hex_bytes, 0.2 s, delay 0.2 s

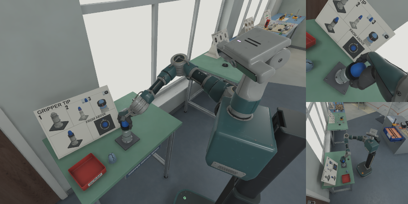R -151 706 657, -1 100 0, -80 0 60, 50, tips 16 12 125, 23 78 126, 5 75 125, -10 43 56, -22 42 51. Base. Camera 844, 1 63 78, 100 -1 0

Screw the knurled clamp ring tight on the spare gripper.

7F67F58057ED806D8FA30800800800800800800800800800800800800800800800800800800
